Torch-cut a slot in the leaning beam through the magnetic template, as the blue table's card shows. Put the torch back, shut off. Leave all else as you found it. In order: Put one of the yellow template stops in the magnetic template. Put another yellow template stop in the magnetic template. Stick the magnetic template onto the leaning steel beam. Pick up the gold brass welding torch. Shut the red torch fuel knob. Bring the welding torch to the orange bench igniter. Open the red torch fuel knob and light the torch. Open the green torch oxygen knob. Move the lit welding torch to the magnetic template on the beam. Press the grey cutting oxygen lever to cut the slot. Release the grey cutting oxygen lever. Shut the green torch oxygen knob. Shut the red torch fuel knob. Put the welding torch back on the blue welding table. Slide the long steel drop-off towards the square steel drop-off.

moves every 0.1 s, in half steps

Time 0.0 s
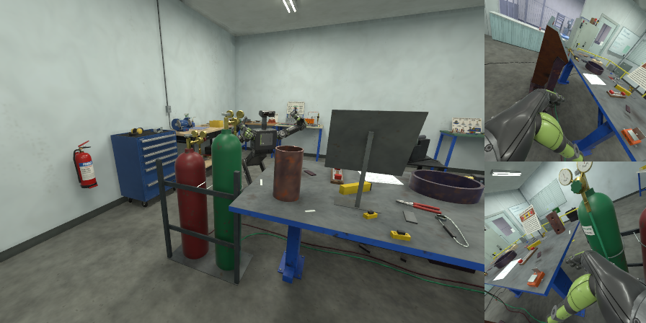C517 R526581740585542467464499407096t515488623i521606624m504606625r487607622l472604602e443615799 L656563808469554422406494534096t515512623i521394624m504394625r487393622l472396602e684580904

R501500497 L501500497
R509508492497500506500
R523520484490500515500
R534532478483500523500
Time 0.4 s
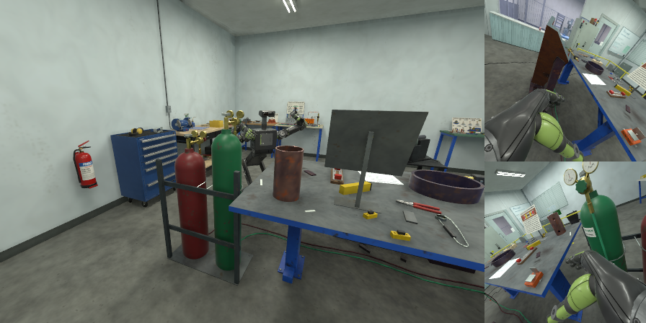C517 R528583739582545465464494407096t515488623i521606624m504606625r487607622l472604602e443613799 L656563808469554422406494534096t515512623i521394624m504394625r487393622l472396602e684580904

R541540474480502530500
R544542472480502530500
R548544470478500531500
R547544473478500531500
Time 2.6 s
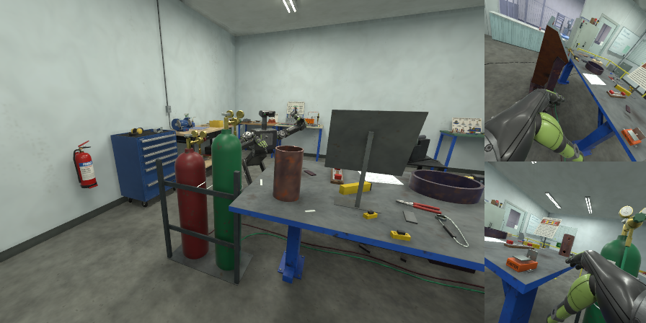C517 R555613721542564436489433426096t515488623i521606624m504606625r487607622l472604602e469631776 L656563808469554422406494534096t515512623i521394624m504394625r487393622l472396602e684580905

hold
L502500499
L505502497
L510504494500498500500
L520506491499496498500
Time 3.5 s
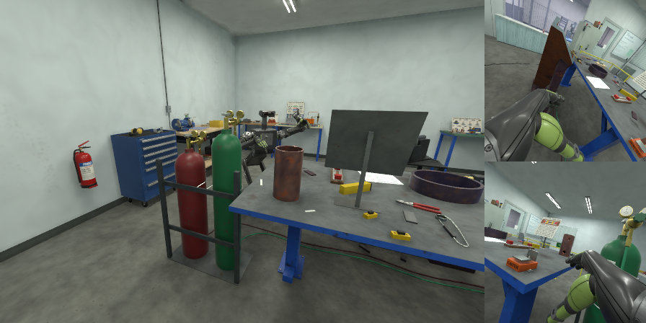C517 R555613721542564436489433426096t515488623i521606624m504606625r487607622l472604602e469631776 L665567805473553420405495530096t515512623i521394624m504394625r487393622l472396602e686585903

L547532473500492496500e514534488
L545536470500492496500e514536485
L542540465500494493500e516538479
L538546462501494490500e516538475
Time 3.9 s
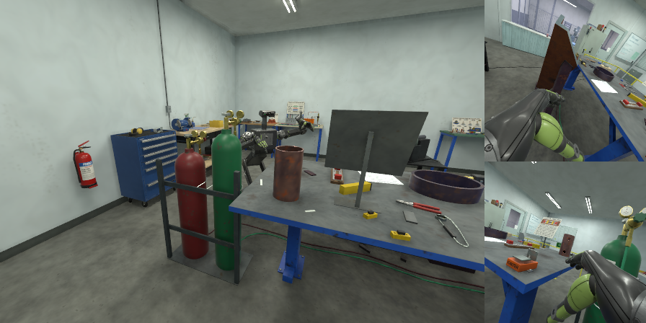C517 R555613721542564436489433426096t515488623i521606624m504606625r487607622l472604602e469632776 L675575798478555419403499525096t515512623i521394624m504394625r487393622l472396602e690593899

L531550457501496490500e514538469
L523550452502498487500e514538464
L517554449503500485500e510540462
Re500498500 L506554446503502482500e512534456
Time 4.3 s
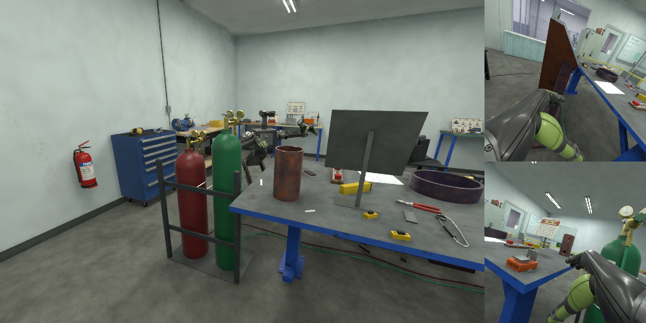C517 R555613721542564436489433426096t515488623i521606624m504606625r487607622l472604602e469631776 L682587788485558420403508524096t515512623i521394624m504394625r487393622l472396602e693602892

L495552443505506481500e512530452
L484548440505508476500e510528446
L473548441504508475500e509524447
L466544444503510473500e505520444
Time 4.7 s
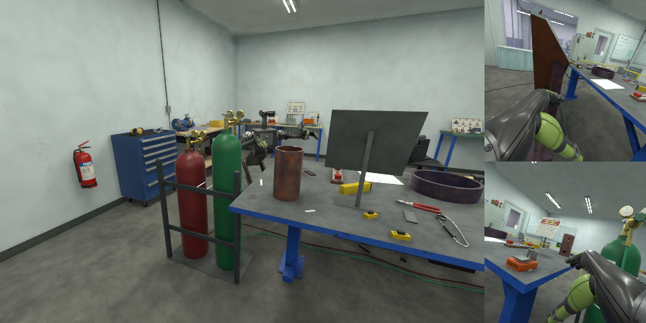C517 R555613721542564436489433426096t515488623i521606624m504606625r487607622l472604602e468631776 L680597777490562423406520529096t515512623i521394624m504394625r487393622l472396602e695607880

L458538446503512473500e504514447
L453534451501514474500e500512447
L449530455500516472500e497506451
L447526459499516470500e496502452
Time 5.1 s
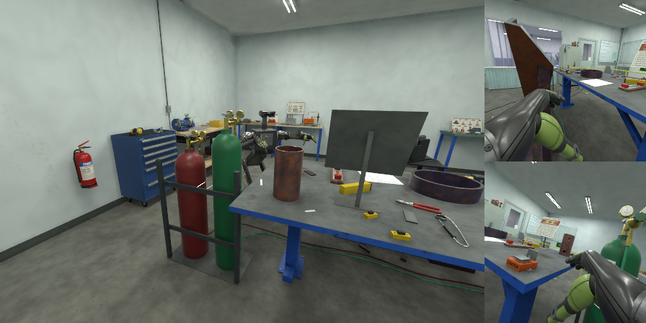C517 R555613721542564436489433426096t515488623i521606624m504606625r487607622l472604602e469631776 L670607764496566425418540540096t515512623i521394624m504394625r487393622l472396602e695610869

L447520464499516470500e494498453
L447520468499514473500e496498456
L451516475498514476500e494496462
L454510480499512478500e497494467
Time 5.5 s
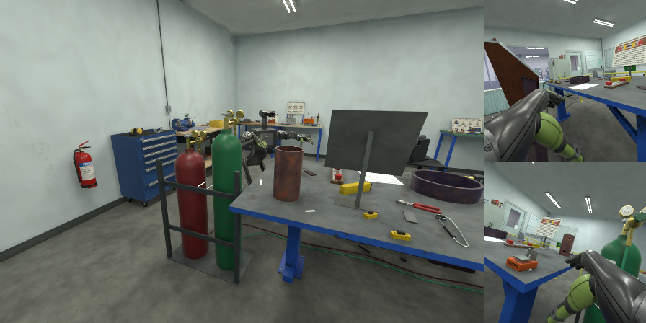C517 R555613721542564436489433426096t515488623i521606624m504606625r487607622l472604602e468631776 L659611757501566425433556548096t515512623i521394624m504394625r487393622l472396602e694610859

L462508485498510480500e495492471
L466508489498510485500e493494476
L473506493498508488500e495494482
L481504495500506491500
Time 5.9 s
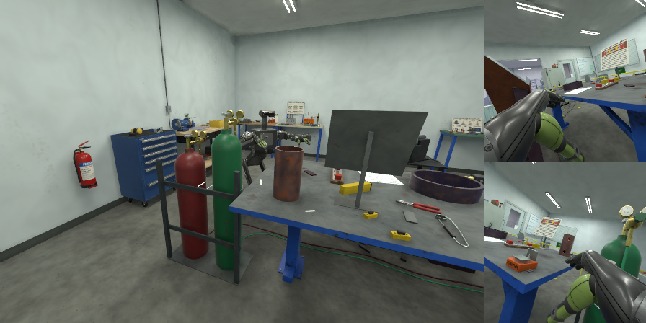C517 R555613721542564436489433426096t515488623i521606624m504606625r487607622l472604602e468631776 L652613754504565424443564552096t515512623i521394624m504394625r487393622l472396602e693608854

L489502497499504494500
hold
hold
L499496503
hold
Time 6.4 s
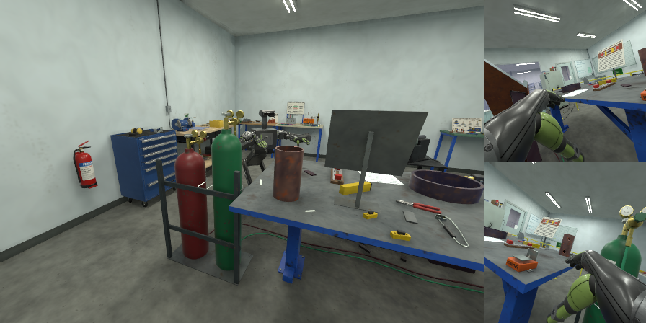C517 R555613721542564436489433426096t515488623i521606624m504606625r487607622l472604602e468631777 L651613753505564423447567552096t515512623i521394624m504394625r487393622l472396602e693608853

hold
hold
hold
L499496503
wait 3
L499496503
R501490502 L499490503
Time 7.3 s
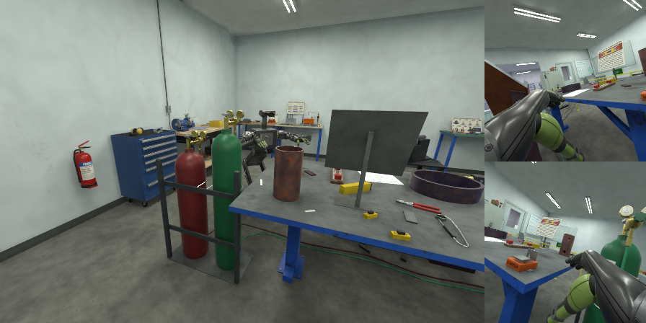C517 R555613721542564436489433426096t515488623i521606624m504606625r487607622l472604602e468631777 L651613753505564423447567552096t515512623i521394624m504394625r487393622l472396602e693608853

R501480502e501480497 L498480501e500478500
R498468501e499466498 L498470501e500464500
R497460502e497460499 L498460501e500460500
R499454503e502460496 L499454503e500462500
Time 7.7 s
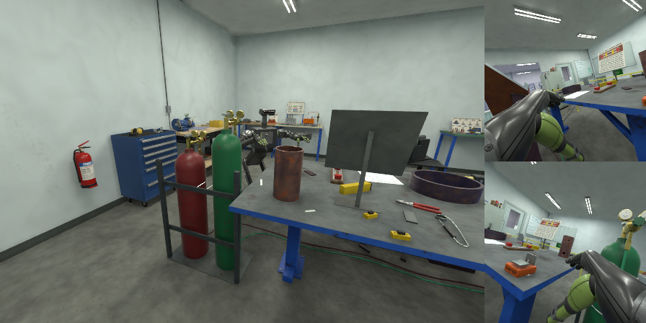C517 R555608721542564436489433426096t515488623i521606624m504606625r487607622l472604602e468625776 L650608753505564423447567552096t515512623i521394624m504394625r487393622l472396602e693602853

R499450503e504458495 L499450503e499460498
R500458500e502462499 L499456503e500462500
R498462501e501464502 L498462501e500462500
R499460503e500462500 L498460501e500460500
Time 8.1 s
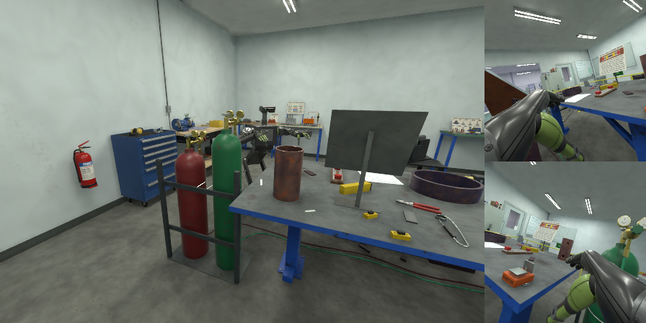C517 R555598721542564436489434426096t515488623i521606624m504606625r487607622l472604602e469617776 L650598753505564423447566552096t515512623i521394624m504394625r487393622l472396602e693593853

R499460503e500462500 L499460503e500462500
R499462503e500462500 L499462503e500464500
R499462503e500464500 L499462503e500464500
R499462503e500464500 L499462503e500464500
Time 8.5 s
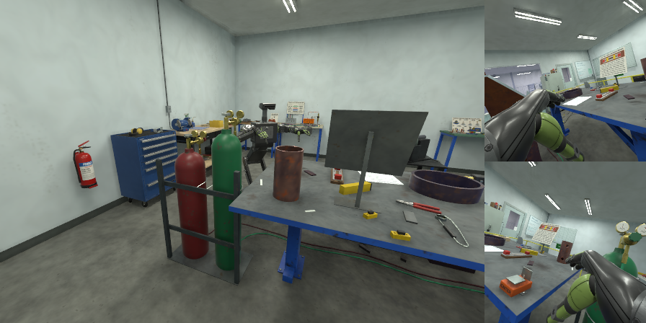C517 R555590721542564436489433426096t515488623i521606624m504606625r487607622l472604602e469608775 L650590753505564423447566552096t515512623i521394624m504394625r487393622l472396602e693585853

R498462501e500464500 L499460503e500464500
R498460501e502464499 L501460502e500464500
R499464503e501468502 L500464500e500468500
R499462503e501462502 L498462501e499464498
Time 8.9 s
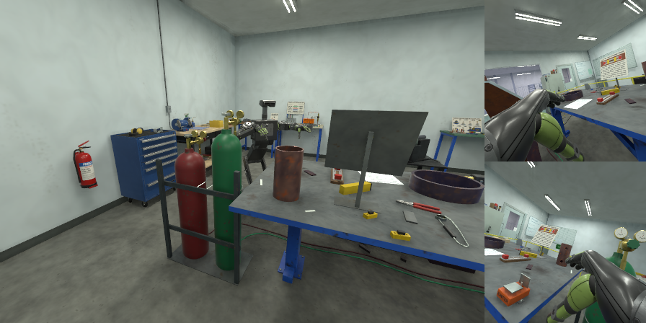C517 R555582721542564436489434426096t515488623i521606624m504606625r487607622l472604602e469601775 L651582753505564423447566552096t515512623i521394624m504394625r487393622l472396602e693578853

R499456503e500458500 L499458503e500458500
R499460503e500460500 L499460503e500460500
R499460503e500462500 L499460503e500462500
R498460501e502462499 L499458503e499462498
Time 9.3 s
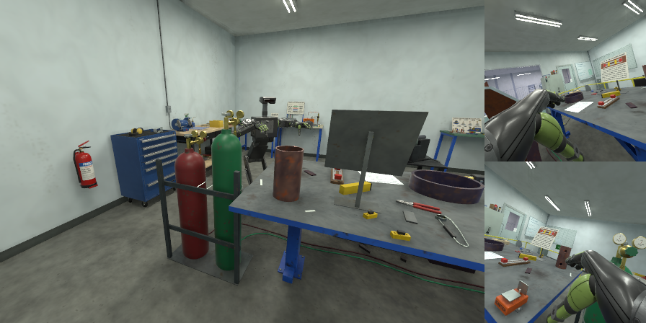C517 R555573721542564436489433426096t515488623i521606624m504606625r487607622l472604602e469592776 L651573753505564423447567552096t515512623i521394624m504394625r487393622l472396602e693569853

R498462501e502466499 L499464503e499466498
R499466503e500468500 L498466501e499468498
R499464503e502466499 L498464501e499466498
R499466503e501468502 L499466503e500468500
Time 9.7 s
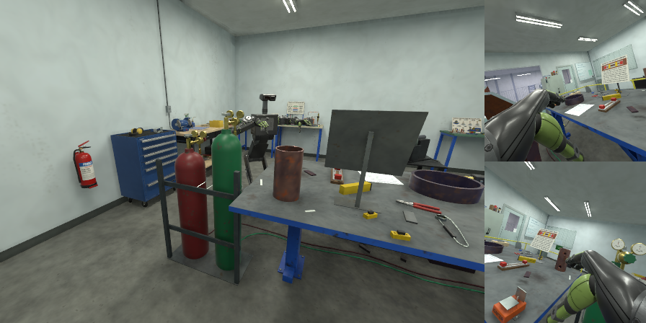C517 R555566721542564436489433426096t515488623i521606624m504606625r487607622l472604602e469584775 L651566753505564423447567552096t515512623i521394624m504394625r487393622l472396602e693561853

R499464503e501464502 L499464503e500464500
R499466503e499462503 L499464503e500462500
R498474501e498468504 L499472503e500468500
R499484503e499482503 L499484503
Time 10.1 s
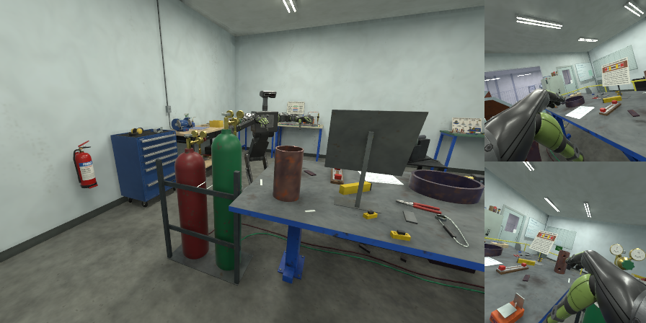C517 R555559721542564436489433426096t515488623i521606624m504606625r487607622l472604602e468577776 L651559753505564423447567552096t515512623i521394624m504394625r487393622l472396602e693554853

hold
hold
hold
R499496503500500500500
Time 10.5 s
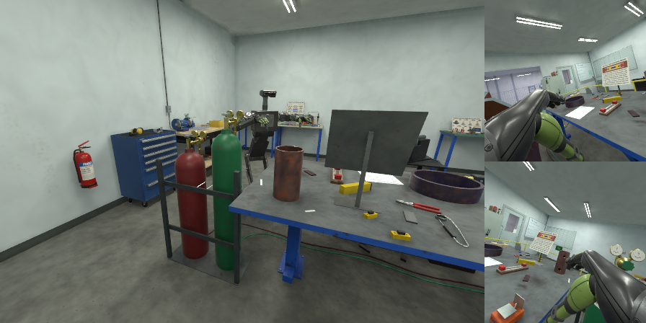C517 R555559721542564436489434426096t515488623i521606624m504606625r487607622l472604602e468576776 L651559753505564423447567552096t515512623i521394624m504394625r487393622l472396602e693553853

hold
R498496501 B500499500
B498496499
B495492498
R495498503 B493487496
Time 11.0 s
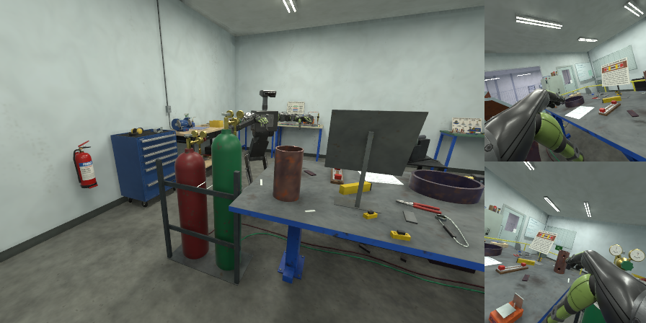C517 R555559721542564436489434426096t515488623i521606624m504606625r487607622l472604602e466576777 L650559753504564423447566552096t515512623i521394624m504394625r487393622l472396602e691553853

B490481495
B487476493
B485471492
B483467491
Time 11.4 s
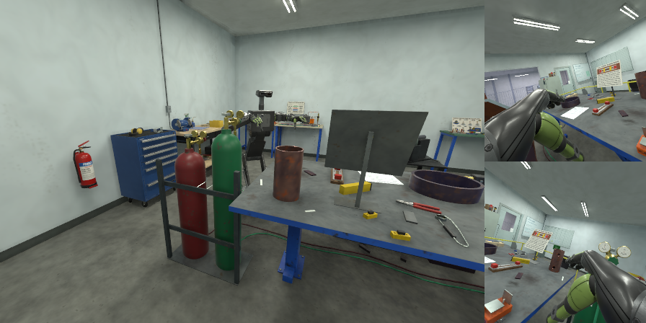C517 R539559723541564435487434426096t515488623i521606624m504606625r487607622l472604602e453576781 L635558754503564423448566554096t515512623i521394624m504394625r487393622l472396602e680553852

B481463490
B478459489
B476455488
B474452486
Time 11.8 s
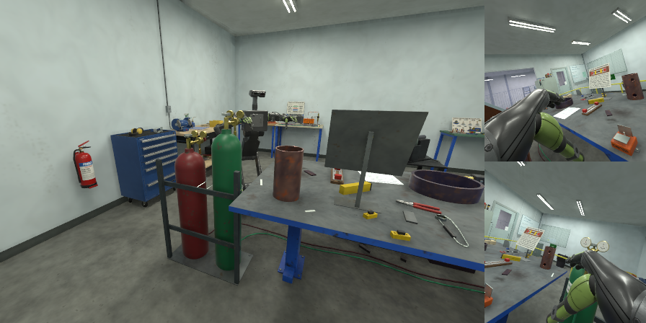C517 R516559727538564434485434427096t515488623i521606624m504606625r487607622l472604602e431576787 L612559754500564423450566555096t515512623i521394624m504394625r487393622l472396602e660553852

B472448485
B470444485
B470443484
B468440483
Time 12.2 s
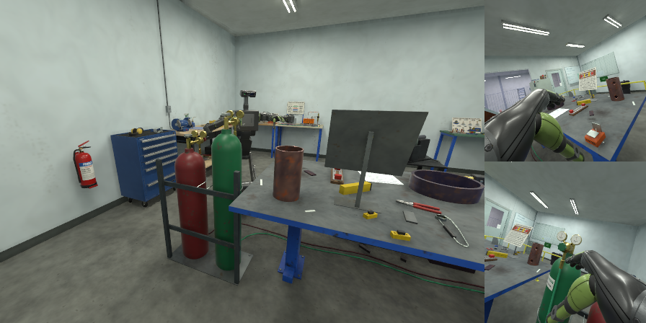C517 R482559734535564432482434428096t515488623i521606624m504606625r487607622l472604602e401576798 L580558757497564423452566557096t515512623i521394624m504394625r487393622l472396602e633553852

B467439483
L499498503 B466437483
B465436482
B464434482
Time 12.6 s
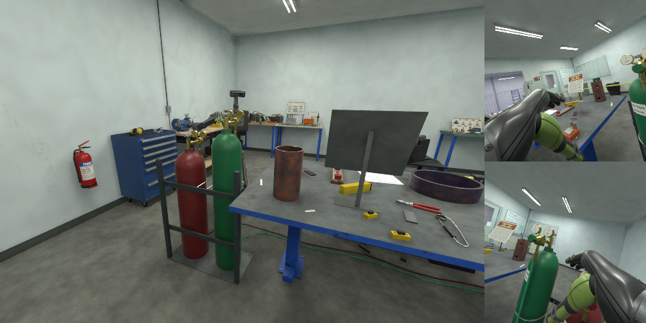C517 R445559744532564430478434429096t515488623i521606624m504606625r487607622l472604602e367576812 L544559762493564424455566560096t515512623i521394624m504394625r487393622l472396602e601553854

B465434482
B465435482
B465435482
B466437482
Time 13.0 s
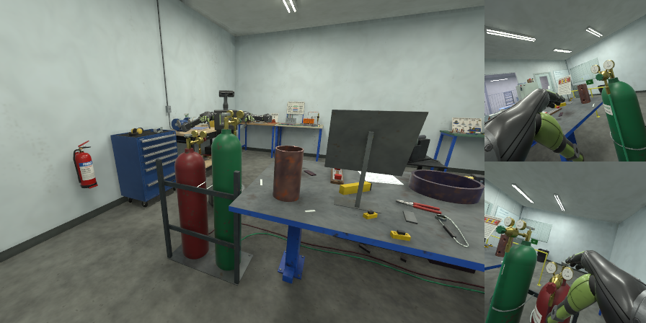C517 R411559755529564429474434430096t515488623i521606624m504606625r487607622l472604602e333576829 L511558768489564424458567562096t515512623i521394624m504394625r487393622l472396602e569553857

B466437482
B467439483
B468440484
B470443484
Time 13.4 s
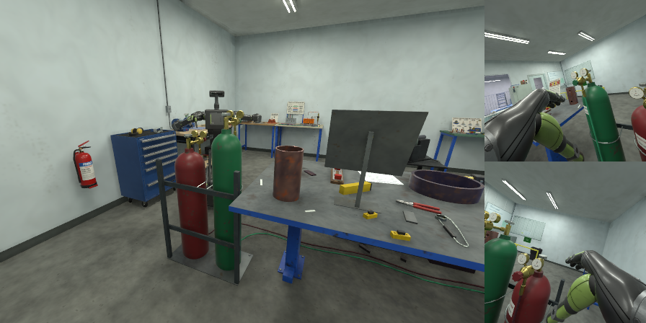C517 R371559770524564427470434431096t515488623i521606624m504606625r487607622l472604602e302576846 L472558777485564425462567564096t515512623i521394624m504394625r487393622l472396602e539553863

B472447485
B473450486
B474452487
B477456488
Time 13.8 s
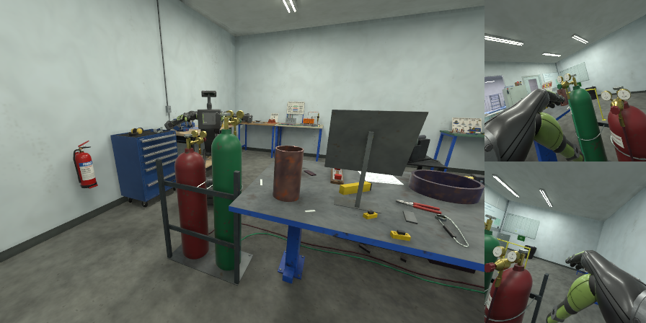C517 R342559783521564426467434433096t515488623i521606624m504606625r487607622l472604602e276576862 L443558785482564426465567566096t515512623i521394624m504394625r487393622l472396602e514553868

B479460489
B481464490
B483469491
B486473493
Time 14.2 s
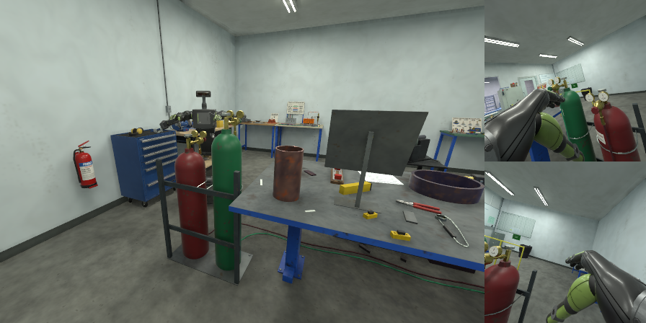C517 R322559793519564426465434434096t515488623i521606624m504606625r487607622l472604602e258576874 L422558792479564426467567567096t515512623i521394624m504394625r487393622l472396602e496553872

B489478494
B491483495
B493488497
B496493498
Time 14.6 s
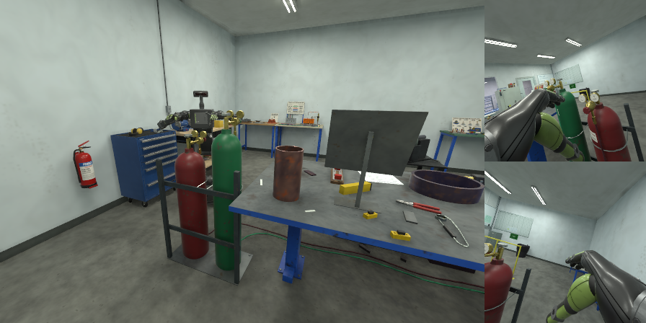C517 R313559797518564425464434434096t515488623i521606624m504606625r487607622l472604602e250576880 L413558795478564426468567567096t515512623i521394624m504394625r487393622l472396602e487553875

hold
B502498500
B504497502
B507494503
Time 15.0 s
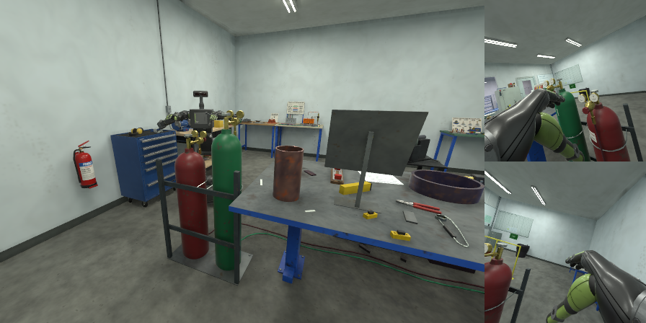C517 R312558797518564425464434434096t515488623i521606624m504606625r487607622l472604602e249576879 L412559795478564426468566567096t515512623i521394624m504394625r487393622l472396602e486553874

B510491503
B512489503
B514487504
B517484505
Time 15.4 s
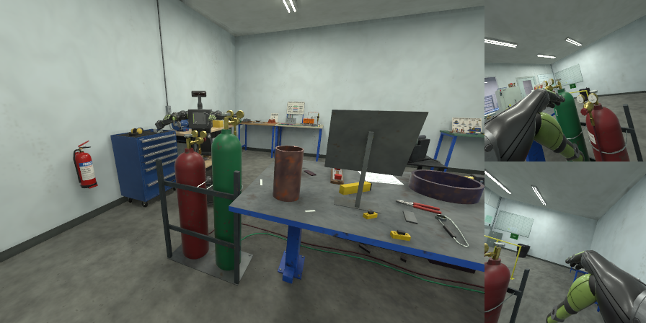C517 R309559793518564426465434434096t515488623i521606624m504606625r487607622l472604602e244576873 L409559791479564426467566567096t515512623i521394624m504394625r487393622l472396602e482553871

B519482506
B521480507
B524478507
B527476508
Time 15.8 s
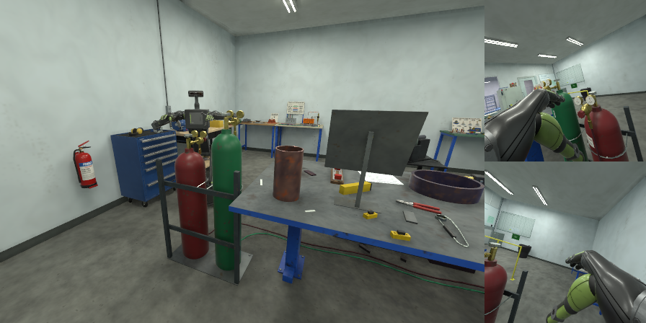C517 R302558782520564426466434433096t515488623i521606624m504606625r487607622l472604602e237576862 L403558783480564426466567566096t515512623i521394624m504394625r487393622l472396602e474553864

B529474508
B531472509
B532470510
B535468511
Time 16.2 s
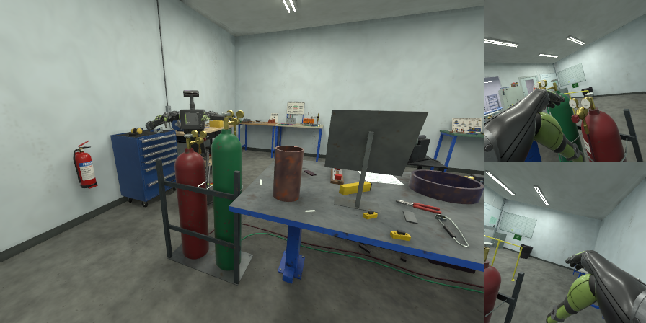C517 R295559769522564427468434432096t515488623i521606624m504606625r487607622l472604602e226576845 L395559772482564425464566566096t515512623i521394624m504394625r487393622l472396602e464553854

B537466511
B539464512
B542462513
B543461513
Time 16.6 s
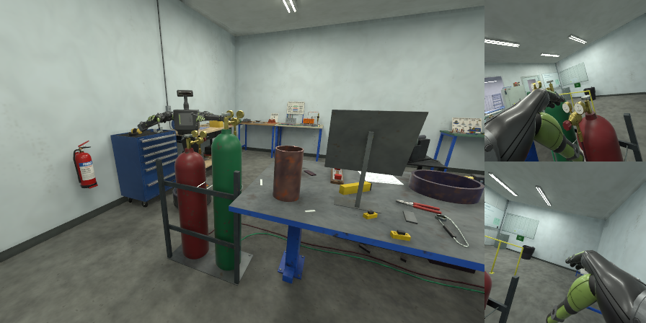C517 R285558751524564427470433431096t515488623i521606624m504606625r487607622l472604602e213576824 L386558758485564425462567564096t515512623i521394624m504394625r487393622l472396602e450553841

B544460513
B546459514
B547457514
B548456514
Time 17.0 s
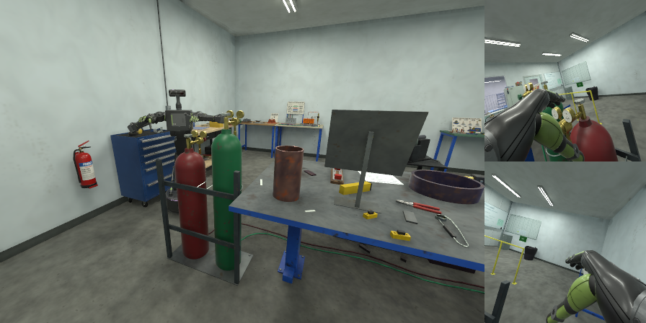C517 R273558725528564428474434430096t515488623i521606624m504606625r487607622l472604602e200576798 L373558737488564424459567562096t515512623i521394624m504394625r487393622l472396602e436553825

B550455515
B552453516
B552452516
B554451516
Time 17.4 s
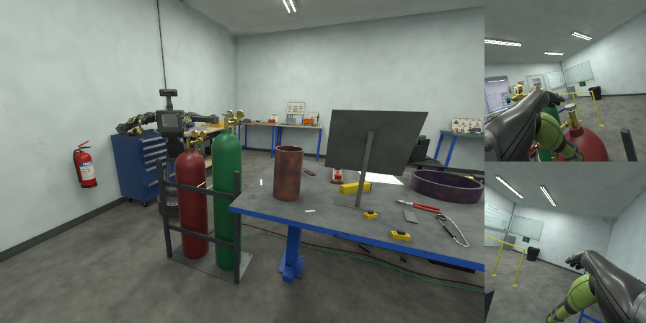C517 R262559699531564430477434429096t515488623i521606624m504606625r487607622l472604602e185576768 L361558715492564424456567560096t515512623i521394624m504394625r487393622l472396602e420553807

B554452516
B555450516
B556449516
B556450517
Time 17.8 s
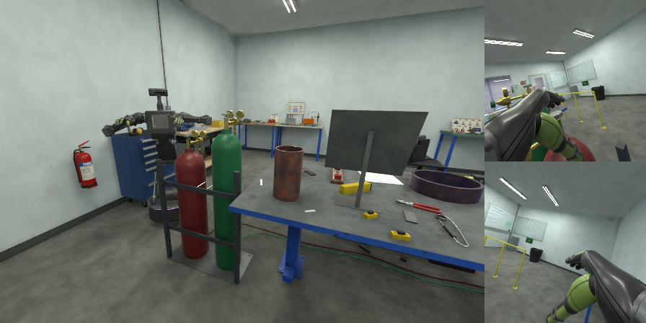C517 R251559671534564431480434428096t515488623i521606624m504606625r487607622l472604602e171576736 L350558692496564423453567558096t515512623i521394624m504394625r487393622l472396602e404553786

B556450517
B556449517
B556449517
B557449517
